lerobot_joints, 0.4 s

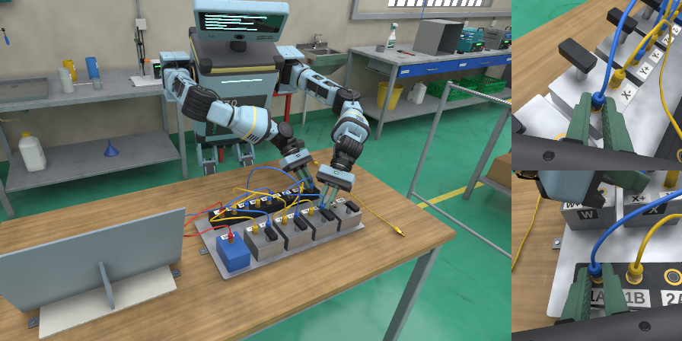R joints 117 0 -113 87 -142 57 94, 589 111 64, 72 26 -65, 34 -94 -1, 14. L joints 105 25 -92 61 -71 34 -30, 726 85 82, 46 -61 -64, -80 -61 1, 14. Torso joints 430. Base. Camera 1397 -419 696, -79 32 -52, 35 94 4
{"right_j1.pos": 116.9, "right_j2.pos": 0.0, "right_j3.pos": -113.4, "right_j4.pos": 87.4, "right_j5.pos": -141.8, "right_j6.pos": 57.3, "right_j7.pos": 94.4, "right_grip.pos": 13, "left_j1.pos": 105.3, "left_j2.pos": 25.2, "left_j3.pos": -92.0, "left_j4.pos": 60.9, "left_j5.pos": -70.9, "left_j6.pos": 34.5, "left_j7.pos": -30.1, "left_grip.pos": 13, "t1.pos": 429.7, "forward.pos": 0.0, "left.pos": 0.0, "turn_left.pos": 0.0}

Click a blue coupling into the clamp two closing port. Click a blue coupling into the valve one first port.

{"right_j1.pos": 116.8, "right_j2.pos": -0.1, "right_j3.pos": -113.4, "right_j4.pos": 87.5, "right_j5.pos": -142.3, "right_j6.pos": 57.5, "right_j7.pos": 94.6, "right_grip.pos": 23, "left_j1.pos": 105.2, "left_j2.pos": 25.1, "left_j3.pos": -91.8, "left_j4.pos": 60.5, "left_j5.pos": -70.7, "left_j6.pos": 34.6, "left_j7.pos": -30.5, "left_grip.pos": 23, "t1.pos": 430.4, "forward.pos": 0.0, "left.pos": -0.1, "turn_left.pos": 0.0}
